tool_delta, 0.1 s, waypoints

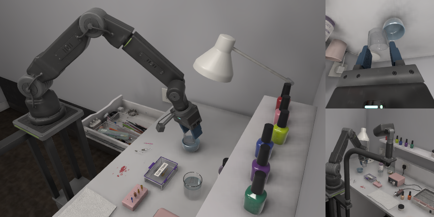R 77 553 702, 30 95 7, -59 13 80, 46. Camera 670, -3 54 84, 100 5 0

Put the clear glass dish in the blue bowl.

R479528525500479532494
